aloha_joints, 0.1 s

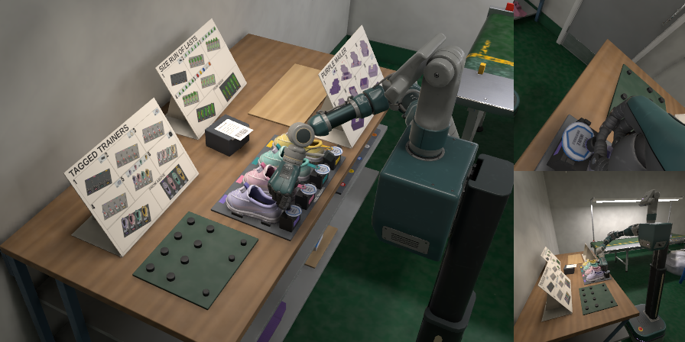R joints 61 61 -87 106 102 -48 -59, 426 -139 898, 1 0 -100, 0 100 0, 0, tips 18 43 105, 19 53 106, 7 45 63, -10 41 57, -22 42 51. Torso joints 780. Base. Camera -95 1026 2115, 36 -67 -65, -88 -47 0
[1.065, 1.071, -1.513, 1.857, 1.780, -0.838, -1.028, 0.00, 0.018, 0.043, 0.105, 0.019, 0.053, 0.106, 0.007, 0.045, 0.063, -0.010, 0.041, 0.057, -0.022, 0.042, 0.051, 0.780, 0.000, 0.000, 0.000]

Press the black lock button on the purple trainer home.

[1.097, 1.079, -1.542, 1.872, 1.785, -0.834, -1.018, 0.00, 0.024, 0.070, 0.080, 0.026, 0.025, 0.083, 0.007, 0.044, 0.063, -0.010, 0.042, 0.056, -0.021, 0.041, 0.051, 0.780, 0.000, 0.000, -0.001]
